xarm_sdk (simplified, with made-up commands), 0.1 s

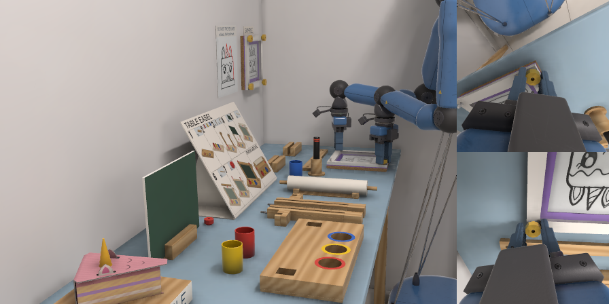R 463 -210 43, 0 0 -100, -24 97 0, 30. L 279 -24 43, 0 0 -100, 61 79 0, 25. Base. Camera 144 1917 505, 34 -92 -22, -94 -34 -3
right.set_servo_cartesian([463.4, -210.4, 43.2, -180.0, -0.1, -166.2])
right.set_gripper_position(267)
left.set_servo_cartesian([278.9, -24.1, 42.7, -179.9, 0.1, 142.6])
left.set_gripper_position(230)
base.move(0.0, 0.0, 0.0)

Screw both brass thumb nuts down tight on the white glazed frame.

right.set_servo_cartesian([463.0, -210.3, 43.8, -180.0, -0.1, -167.1])
right.set_gripper_position(344)
left.set_servo_cartesian([279.1, -24.1, 42.5, -179.9, 0.0, 141.8])
left.set_gripper_position(338)
base.move(-0.1, 0.0, 0.0)
